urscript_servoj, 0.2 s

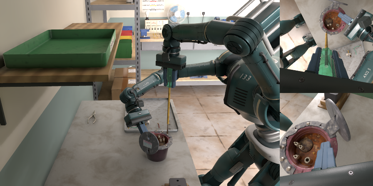R joints 81 15 -91 61 -50 74 -92, 495 39 100, -37 62 -69, 80 59 10, 0. L joints 142 9 -118 87 -37 82 115, 399 0 332, 0 -1 -100, 80 -60 1, 23. Torso joints 351. Base. Camera 568 956 703, -4 -92 -39, -100 5 -1
servoj([1.4188, 0.2628, -1.5822, 1.0580, -0.8659, 1.2975, -1.6065]) # right
rq_move(255) # right
servoj([2.4838, 0.1494, -2.0520, 1.5219, -0.6443, 1.4233, 1.9987]) # left
rq_move(201) # left
set_torso([0.351])
set_base([0.000, 0.000, 0.0000])

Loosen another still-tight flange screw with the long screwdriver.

servoj([1.4156, 0.2575, -1.5887, 1.0468, -0.8715, 1.3002, -1.6060]) # right
servoj([2.4571, 0.1543, -2.0362, 1.5225, -0.6656, 1.4290, 1.9230]) # left
rq_move(254) # left
set_torso([0.350])
